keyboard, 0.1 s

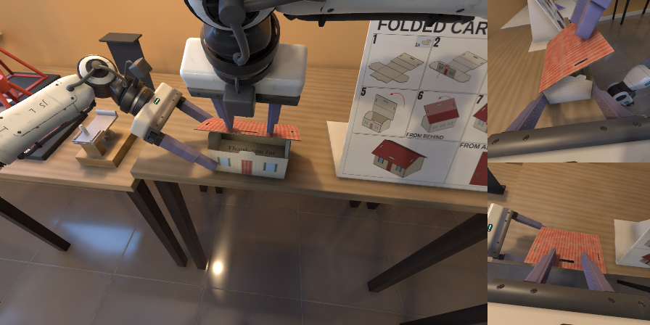R 11 245 310, 7 87 48, 99 0 -15, 60. L -61 356 364, 81 57 -13, -16 0 -99, 101. Base. Head 2 49. Camera 382, 0 75 66, 100 0 0

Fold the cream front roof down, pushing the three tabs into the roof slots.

R> a1 f9 s3 L> x1
